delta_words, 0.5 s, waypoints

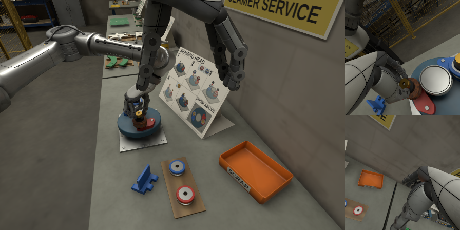R 15 124 255, 0 100 0, 100 0 8, 104, tips 9 -10 133, 25 112 135, 7 113 135, -11 113 131. L -145 452 619, 0 100 0, 91 0 41, 23, tips 15 -31 134, 26 -69 135, 7 -69 135, -11 -44 69. Camera 1457, -1 60 80, 100 2 0

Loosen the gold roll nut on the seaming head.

R right 0 tipaway 0 L up 1 ccw 59 close 15t502478494i498511497m499509497r500499494
